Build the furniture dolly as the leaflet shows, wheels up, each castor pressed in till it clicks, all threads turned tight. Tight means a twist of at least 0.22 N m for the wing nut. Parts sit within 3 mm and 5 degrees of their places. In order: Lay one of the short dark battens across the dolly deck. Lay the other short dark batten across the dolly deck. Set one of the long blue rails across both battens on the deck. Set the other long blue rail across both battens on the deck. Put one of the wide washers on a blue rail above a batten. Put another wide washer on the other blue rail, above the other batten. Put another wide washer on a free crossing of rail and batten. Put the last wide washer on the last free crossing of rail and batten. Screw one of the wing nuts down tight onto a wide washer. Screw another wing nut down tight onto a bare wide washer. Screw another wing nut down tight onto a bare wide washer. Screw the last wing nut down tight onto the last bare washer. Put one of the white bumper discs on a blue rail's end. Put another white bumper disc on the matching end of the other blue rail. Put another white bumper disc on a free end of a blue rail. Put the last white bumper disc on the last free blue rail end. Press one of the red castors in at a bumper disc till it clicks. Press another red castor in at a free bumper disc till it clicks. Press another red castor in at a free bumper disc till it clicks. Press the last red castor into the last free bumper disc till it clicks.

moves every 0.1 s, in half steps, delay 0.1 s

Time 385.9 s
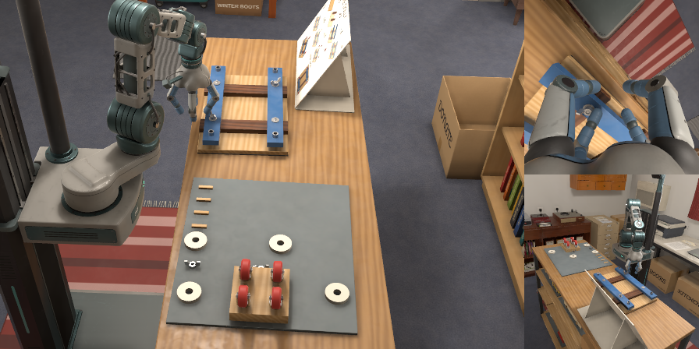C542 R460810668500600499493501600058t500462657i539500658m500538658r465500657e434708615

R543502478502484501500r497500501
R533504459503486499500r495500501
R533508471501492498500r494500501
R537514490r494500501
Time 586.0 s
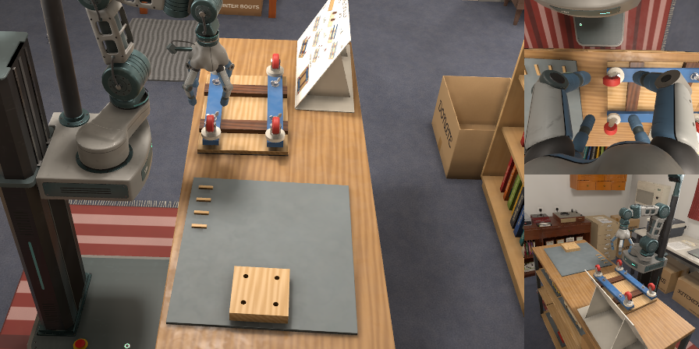C542 R472776642500600500571500570099t500441658i559500658m500559658r441500658e402707656

done
